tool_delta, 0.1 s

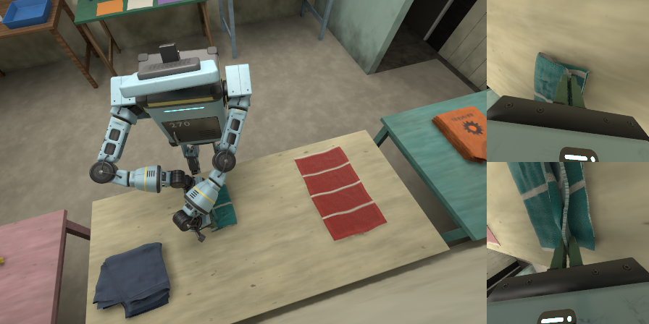R -245 1153 496, 50 86 7, -83 50 -25, 7. L -194 1149 309, 48 86 13, -83 50 -24, 5. Base. Camera 2000, -3 86 50, 100 4 0

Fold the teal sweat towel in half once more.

R500506498497500500499 L500506499497500500495 B500500500
